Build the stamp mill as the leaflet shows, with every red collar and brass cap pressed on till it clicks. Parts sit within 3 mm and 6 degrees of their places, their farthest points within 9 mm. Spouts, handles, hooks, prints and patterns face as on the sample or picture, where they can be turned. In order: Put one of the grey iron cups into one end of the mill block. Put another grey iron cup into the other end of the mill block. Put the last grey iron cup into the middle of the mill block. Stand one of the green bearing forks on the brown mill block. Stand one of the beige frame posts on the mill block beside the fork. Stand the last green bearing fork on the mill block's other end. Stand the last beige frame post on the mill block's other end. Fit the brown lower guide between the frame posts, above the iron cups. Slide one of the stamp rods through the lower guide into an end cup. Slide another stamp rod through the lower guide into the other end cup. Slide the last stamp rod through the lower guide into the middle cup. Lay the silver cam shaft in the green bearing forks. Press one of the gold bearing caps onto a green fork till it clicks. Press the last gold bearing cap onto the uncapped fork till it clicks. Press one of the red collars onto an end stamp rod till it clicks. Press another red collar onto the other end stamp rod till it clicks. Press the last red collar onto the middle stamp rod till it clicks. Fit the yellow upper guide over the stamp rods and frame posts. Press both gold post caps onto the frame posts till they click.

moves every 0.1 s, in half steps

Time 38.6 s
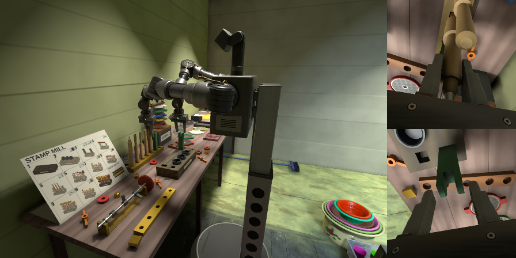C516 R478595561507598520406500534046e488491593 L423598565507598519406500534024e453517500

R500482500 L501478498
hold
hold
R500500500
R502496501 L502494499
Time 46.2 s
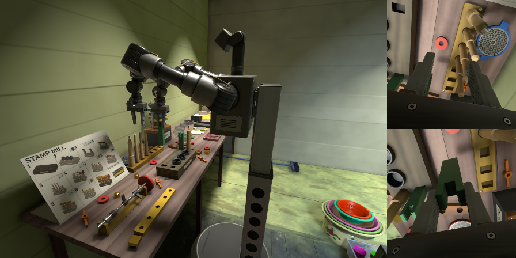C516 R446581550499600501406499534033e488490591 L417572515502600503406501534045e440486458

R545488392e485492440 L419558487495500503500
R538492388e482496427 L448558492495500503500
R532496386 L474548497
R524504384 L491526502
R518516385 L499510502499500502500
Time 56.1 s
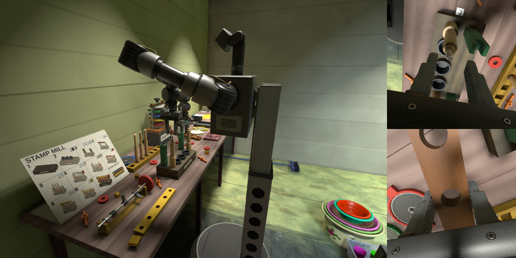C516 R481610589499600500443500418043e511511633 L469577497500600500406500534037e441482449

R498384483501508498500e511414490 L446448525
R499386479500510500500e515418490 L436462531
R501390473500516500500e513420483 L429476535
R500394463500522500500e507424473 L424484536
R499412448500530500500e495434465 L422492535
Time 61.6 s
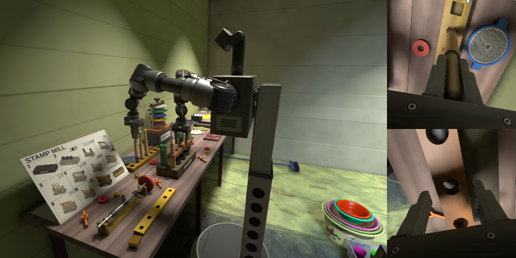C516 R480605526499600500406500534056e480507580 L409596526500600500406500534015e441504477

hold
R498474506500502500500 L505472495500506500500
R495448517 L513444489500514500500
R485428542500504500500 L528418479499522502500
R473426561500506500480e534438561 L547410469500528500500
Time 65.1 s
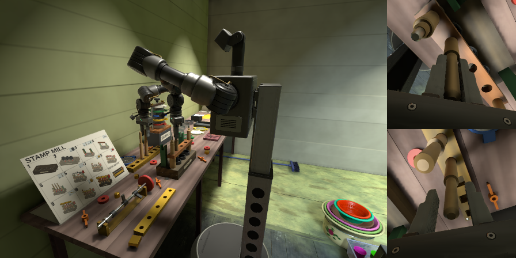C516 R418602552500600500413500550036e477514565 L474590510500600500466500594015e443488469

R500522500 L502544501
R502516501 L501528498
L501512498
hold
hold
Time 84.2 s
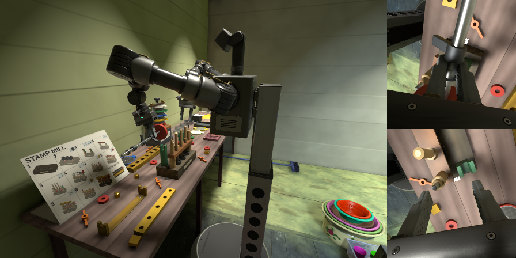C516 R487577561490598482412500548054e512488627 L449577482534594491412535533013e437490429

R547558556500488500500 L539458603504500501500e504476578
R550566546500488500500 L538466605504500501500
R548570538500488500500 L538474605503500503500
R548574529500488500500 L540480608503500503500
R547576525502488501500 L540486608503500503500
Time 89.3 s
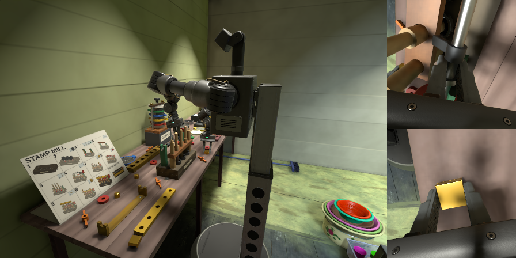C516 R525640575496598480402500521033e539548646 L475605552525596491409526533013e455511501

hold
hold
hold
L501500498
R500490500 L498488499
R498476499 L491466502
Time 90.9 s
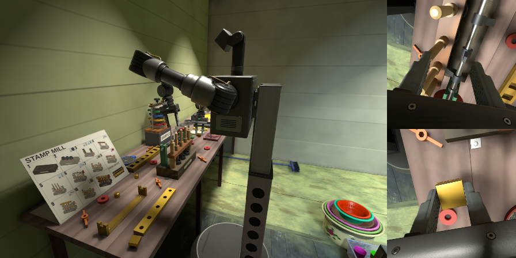C516 R508605577494598480404500527033e529516646 L469576522519598494407520529054e442489468

R456428495502504501500 L485502384499496504500
R453428490500504500500e486434482 L485508384499498504500
R452432485e483436477 L485514386499498504500
R449436482500502500500 L486520389501496504500
R443446474500504500500 L486524389
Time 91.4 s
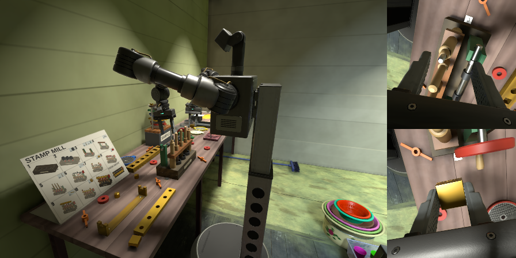C516 R496587574494598481404500529033e525500640 L465578492515599495405516527054e437490440

R439458465 L485528391499498502500
R439476457500504500500 L485532391499498504500e509512397
R442498454 L485534393501496504500e520504400
R450518456499504502500 L485532393501496504500e524514393
R465532462 L486534395501496504500e528530394
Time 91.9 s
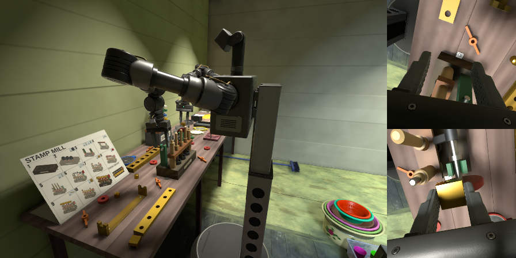C516 R481583564493598481405500533033e511497630 L461587464513599496404513524054e440494412

R478536474 L487536393499498504500
R490532485500502500500 L487538393499498504500
R495518495 L486536395500496506500
R500508500 L487538393
L487538393501498504500
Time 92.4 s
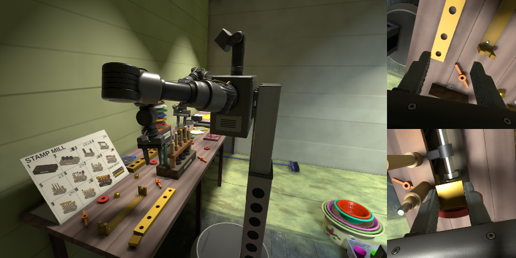C516 R477590560493598481406500534033e506502626 L457596437509600497403509521054e452506382

L485540393501496504500
R500498500 L485542393500496506500
L486542397
L486542397498498506500
L485544399500496506500
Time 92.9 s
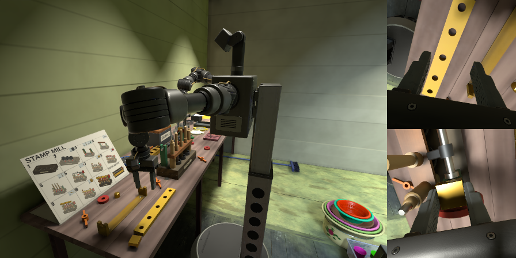C516 R478590560493598481406500534033e506502626 L453607409505600499402506519054e475519360

L485550399500496506500
L485556401501496504500
L486562412501496504500
L486568426500498506500
L490564446
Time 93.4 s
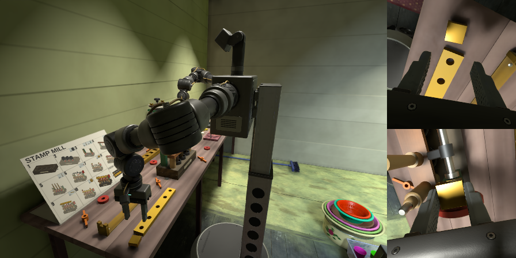C516 R478590560493598481406500534033e506502626 L450623385502600500401502516054e490526351

L494552469499498504500
L495534488
L499516498
hold
hold
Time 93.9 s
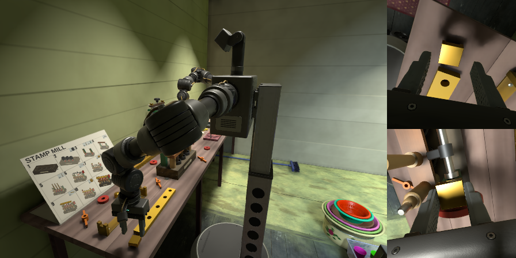C516 R477590560493598481406500534033e506502626 L449631381500600500401500515054e490526352

hold
hold
hold
L499500502
hold
L501500502
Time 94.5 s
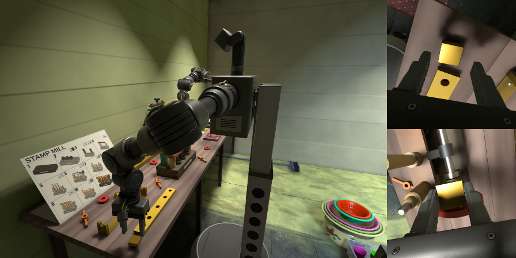C516 R478590560493598481406500534033e506502626 L449631381500600500401500515054e489526352

hold
hold
R499510502 L500508500
R499520504 L500518500
R499524502 L499528502
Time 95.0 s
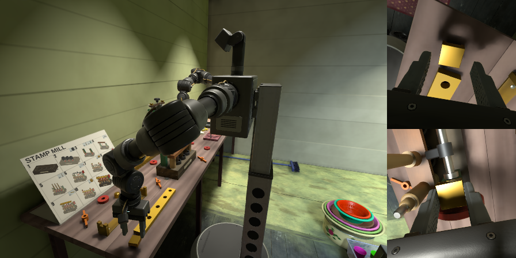C516 R477593560493598481406500534033e505503626 L449633381500600500401500515054e488526352

R498522501 L499532502
R500522500 L502530501
R500524500 L502524501502500501500
R500526500 L499518502
R499532502 L500514500
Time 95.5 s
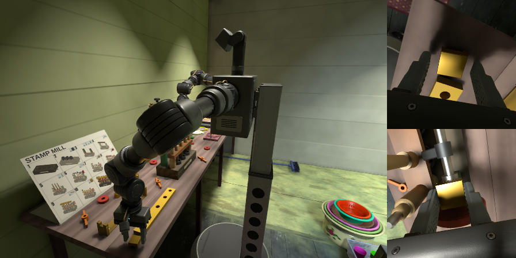C516 R477596560492598481406499534033e505507626 L449640381500600500401500515054e484527355

R499534504 Le501506502
R499534504e494518498
R498534506501500498500e493516494
L495500503500500500467
hold
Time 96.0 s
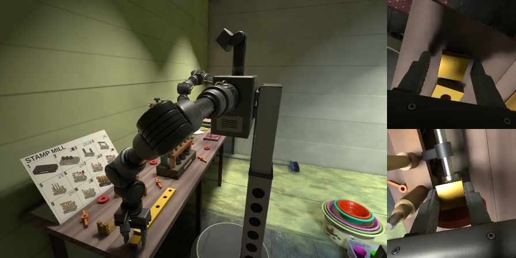C516 R477596560492598480406500534033e505507627 L450641381500600501401499515054e483527355

hold
hold
hold
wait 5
L493498504
L492498506
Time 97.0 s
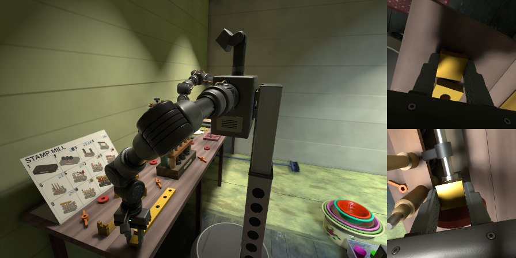C516 R477596560492598480406500534033e505507627 L449641381499600501401499515033e484527355

hold
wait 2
R499518504
R499506504502500499513
R499502504
hold
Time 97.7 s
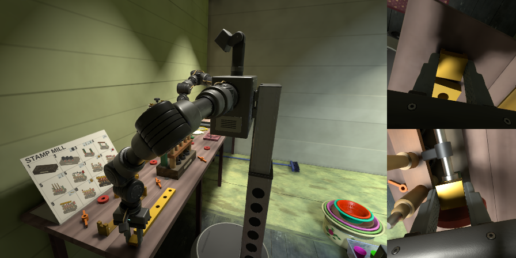C516 R477596560493598480406500534037e505507626 L448641382500600501401500515033e483528355

hold
R502496501 L502494501500498500500
R500482500 L501474504500494500500
R501466502500498500500 L501448513500488500500
R514454510500490500500 L503426536500480500500
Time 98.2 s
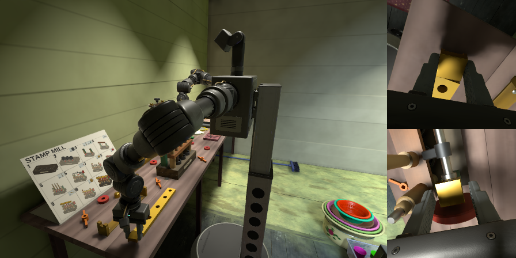C516 R477593560493598481406500533046e505504626 L448635383500600501401500511033e486527353

R527448522502480501500 L504414561498472499500
R542460538502476501500 L505418582498468499500
R553476549502474501523 L506426595501468498500
R560500555502472499500e557492544 L506436601501468498500
R564518556502470499500 L505442605500468500500
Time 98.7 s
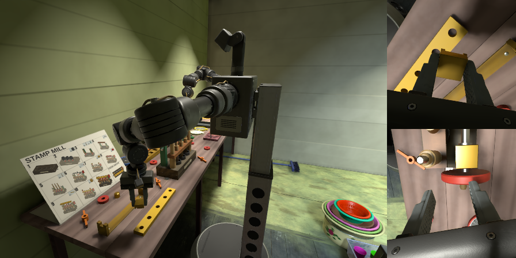C516 R488585570497598481401499513049e517498635 L450615403500600500401500484033e480524356

R562532554502470499500 L505446605500468500500
R560540553500470500500 L507448607501466498500
R557546552500470500500 L507450607501466498500e408454575
R555552550501472498500 L506450609500466500500e407436593
R554556547502472499500 L507448607500466500500e415428602
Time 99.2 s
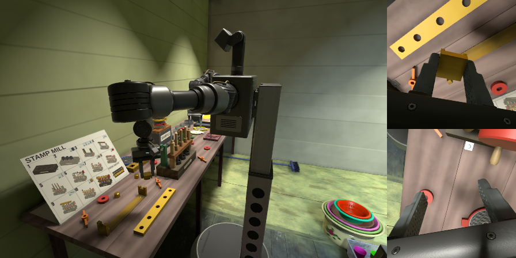C516 R504595583502598482401500486069e531506645 L451602431499600500410499456033e457514374

R552560545500470500500 L507450607501466498500e425422611
R550560544500470500500 L507452607501468498500e436424616
R549562542501472498500 L507454605500468500500e449436615
R545564541501470498500 L509454608500468500500e460444613
R542566538500470500500 L506454609502466501500e470450612
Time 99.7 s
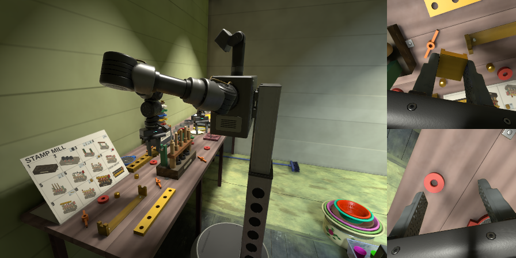C516 R517611595508598483408501460069e543518651 L453589459500600499427500432033e442496405

R538570535500470500500 L506460609502466501500e479456612
R535572530498472499500 L506464611502468501500e486462614
R527568522498474499500 L507474614500468500500e490472617
R519562515498478499500 L507488614500468500500e494484618
R510546509500484500500 L507512605500468500500e493506612
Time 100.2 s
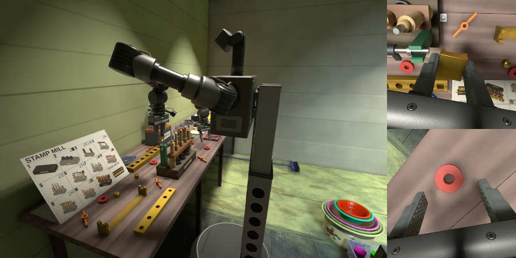C516 R525629602513598484420500439069e548529653 L455582488500600499450499414033e438487436

R505532505500490500500 L505532590502472501500e493524595
R502516501500494500500 L503542561502478501500e492534568
L500538531502484501500e492532537
L500524508e494520513
hold
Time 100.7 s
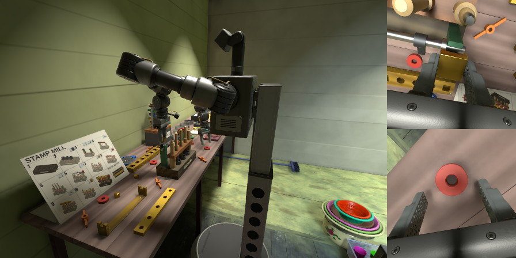C516 R525634602513598485424500435069e548531652 L456590502500600500466500406033e436494451

hold
L500498500500500500500
R500502500 L500500500
R501510498 L503508497
R503518497 L505518495
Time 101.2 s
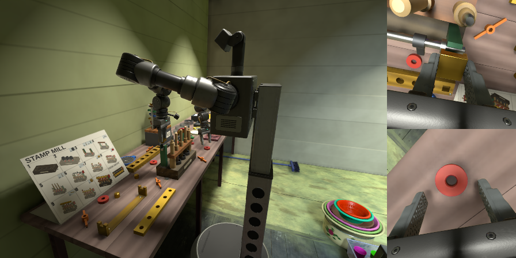C516 R525634602513598485424500436069e547532652 L456591502500600500466500406033e436494451

R505526495 L503522497
R506532493 L501522498
R506530493 L500522500
R503524497 L500524500
R501518496499500502500 L500528500
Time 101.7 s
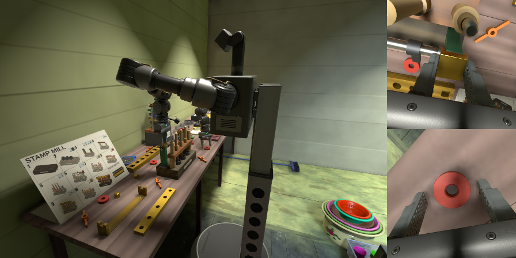C516 R526641601514598485424500435069e546537651 L457596502500600500466500406033e435499452

R501514496 L501530498
R500508500 L501532498
R496504501
hold
R496500499498500499467
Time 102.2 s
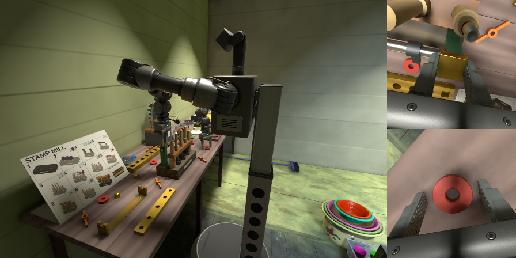C516 R527643600513598484424500435069e546538651 L457597502499600500466500406033e435499453

hold
hold
R496500501501500498500
hold
hold
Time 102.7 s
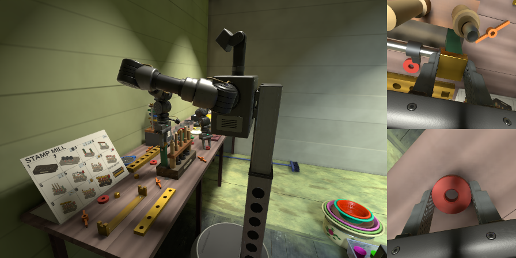C516 R527643600513598484424500435047e546538651 L457597502499600500466500406033e435500453

hold
hold
hold
R496500501
R493500502
R491500502
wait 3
L496516499
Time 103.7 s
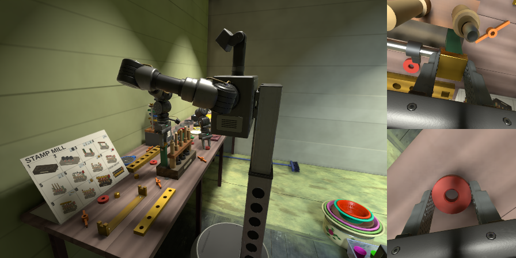C516 R527643600513598484424500435047e546538651 L457597502499600500466500406033e435500453

L496504499501500498513
L498500499
hold
hold
R502496499 L502494499
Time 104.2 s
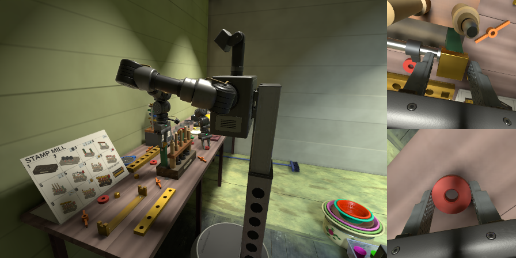C516 R526643601513598484424500436047e546538651 L457597502500600500466500406046e435499452

R501476498500502500500 L499474498500498500500
R497450495500506500500e501466504 L491454494
R490424485500510500500 L474444474500496500500e510452455
R482406473502512501500 L453446452500492500523
R477400463502514501500 L434470435500490500500
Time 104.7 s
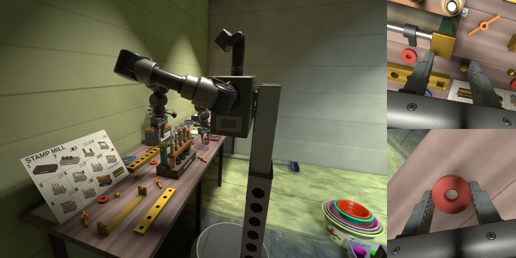C516 R524628598511598483420499440047e546529652 L452586497500600500469500405047e437491443

R472402457501514498500 L423498424500490500500
R467404454501516498500 L417522422500490500500
R466408450501516498500 L420536425500490500500e499530425
R465410445500514500500 L424544428500490500500e500532436
R463412443498514499500 L428548429499488502500e501536442
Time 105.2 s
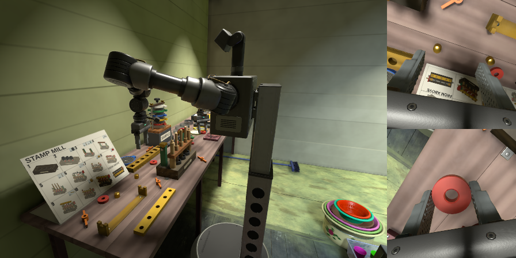C516 R516603586509598483412500452047e535513648 L431591478501600500478500402069e436496422

R460416440498514499500 L430552430499488502500e501540451
R457418437498516499500 L428556429499490502500e501540457
R453424434500516500500 L427556431500490500500e501540463
R452426431500516500500 L429558434500490500500e501538473
R451430427498514499500 L431562434499490502500
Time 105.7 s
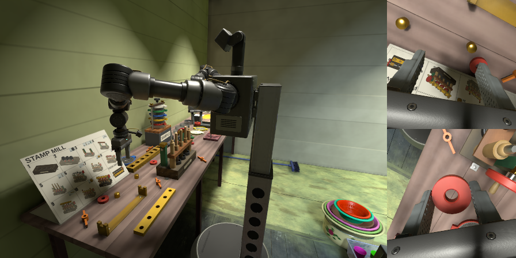C516 R504583569507598482406500465047e521495636 L413605460501600500487500401069e437506412

R451436427498514499500e456440439 L432562436499490502500e498550483
R446446422498514499500 L433566439499490502500e498560485
R445462419500514500500 L439572442499490502500
R444490421500514500500 L445578448499490502500
R452518431498514499500 L456578462500490500500
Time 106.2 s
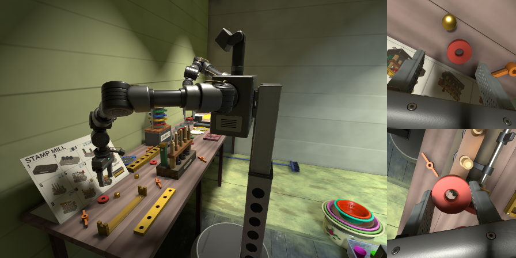C516 R491571549505598481403500477047e506484618 L396623444500600500496500400069e436521411

R468534456498510501500 L473564478
R485534479498506501500 L487546493499496502500
R497522495499504502500 L498522501
hold
hold
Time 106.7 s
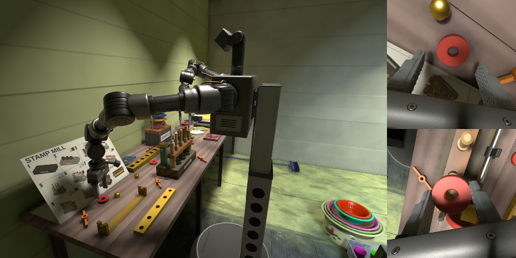C516 R486577543503598480402500483047e499489613 L392633441500600499500499400069e435528414

hold
R498500499
L500500500
L502500499
L505500497
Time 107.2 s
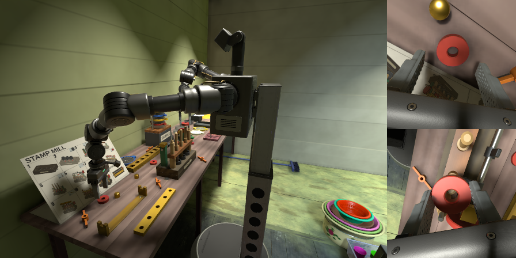C516 R486577543503598480402500482047e499489613 L393634441500600500500500400069e435528413

hold
hold
hold
R500512500 L500506500
R502524499 L500514500
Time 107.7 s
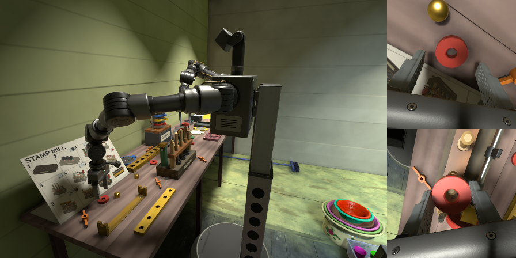C516 R486579542503598480402500482047e499490613 L393634440500600500500500400069e435529413

R502534499 L500522500
R501542498 L500526500502500501500
R500558500e483542495 L500528500
R500570500e482548497 L500526500
R500570500 L500522500
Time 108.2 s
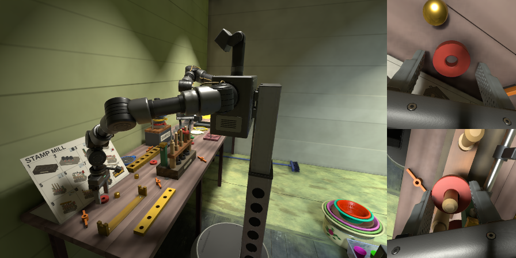C516 R486593542503598480402500482047e495499612 L393641440500600500500500400069e435533414

R499564502500500500500 L500518500
R499552502 L500512500
R500536500 L502508501
R499526502500500500500 L502506501
hold
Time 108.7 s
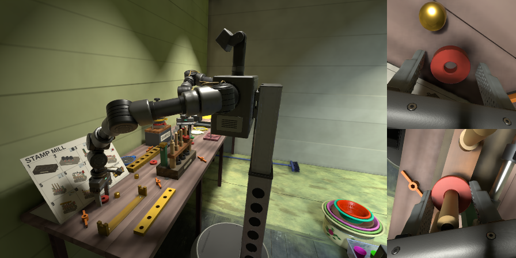C516 R486600542503598479402499482048e493507612 L394644440499600501500501400069e435536415

hold
L496502501498500499467
hold
hold
hold
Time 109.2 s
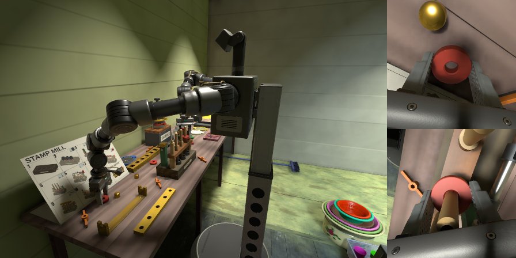C516 R486601542504598479402500482047e493508612 L393644440499600500500500400048e435536416

R499520502
hold
L498500501
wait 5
L496502501
hold
hold
L498502501
hold
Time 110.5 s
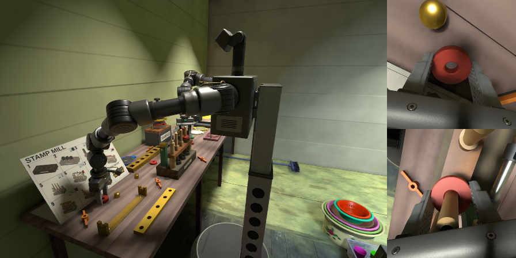C516 R486601542504598479402500482047e493508612 L393644440500600500500500400047e435536416

R499518502
R499512502
R499504502502500501514
hold
hold
hold
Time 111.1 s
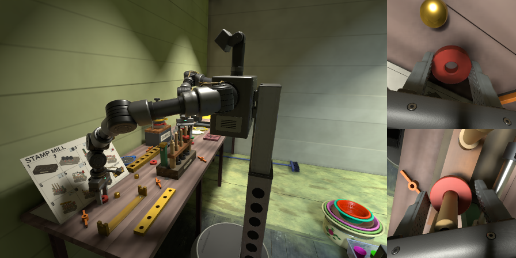C516 R486601542504598480402500482061e493508612 L393644440500600500500500400047e435536416

R500494500 L500498500500498500500
R500478500 L503476503500494500500
R500458500 L508448508500490500500
R502432501 L522422520502482501500e501444471
R502414501 L539412531500476500500
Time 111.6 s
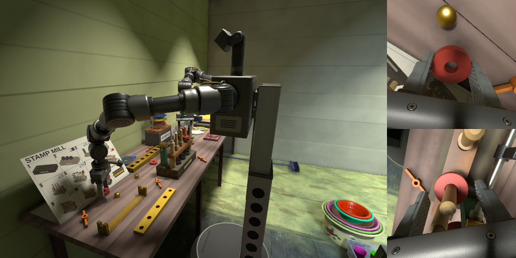C516 R486590542503598480402500482061e495501612 L395632443499600500510500401047e435529412

R500410500e527424501 L553410543501472498500
R494418498500498500500e526430496 L561416551501472498500
R472432497502494501500 L564424554501472498500
R446450494504492501500 L566428557501470498500
R424482490506492502500 L567432559501470498500
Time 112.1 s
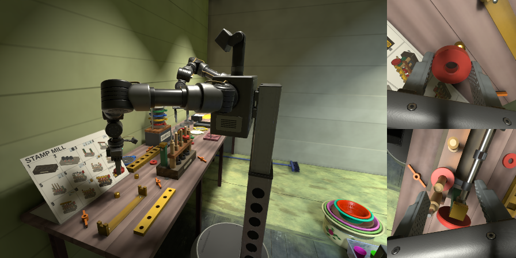C516 R479573541503598482402499478061e499486610 L411611456499600501535501406047e437517407

R414508490506490502504 L569432562499470498500e496458524
R414534490505490503500 L572432563499472498500e495442534
R419550493507490504500 L572434563501472498500e497440536
R423564492507490504500 L574432563501470498500e498436545
R430570492507490504500 L574434563499470498500e500432556
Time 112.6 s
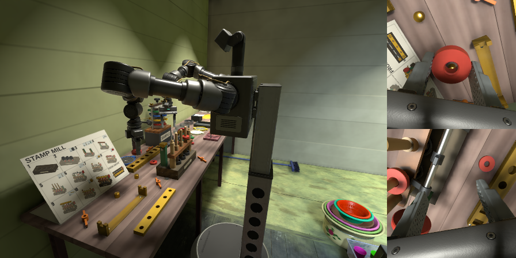C516 R458583539503599488405499469065e490491596 L430593472499600500558501419047e436503414

R436576493507490506500 L574436563499472498500e501440558
R439582494505490505500 L574438563501472498500e505444559
R445586496505490503500 L576438566501470498500e512432565
R449586497507490504500 L576440566501470498500e518428573
R453588496507490504500 L580444567501472498500
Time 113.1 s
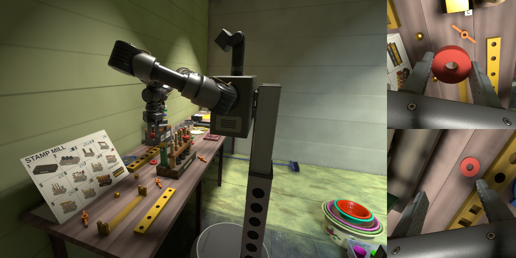C516 R443604538502600493408499460065e481504583 L449577488499600500577501437047e439486431

R455590496507490504500 L581448569501472498500
R459592498507488504500 L582460571501470498500
R462592496505488503500e486582451 L582474573501470498500
R469588498505490503500e493588457 L579500569499472498500
R477580500506492502500e502588461 L569522560499476498500
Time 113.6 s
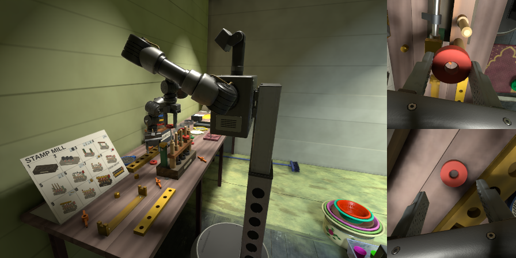C516 R433626537500600498412499452065e478524570 L469571505500600499591500458047e443477453

R487564501506494502500e502570468 L549536542501480498500
R494544500504496501500e505548481 L525536521502486501500
R496520499e503520490 L509522504
L504510499
L500500500
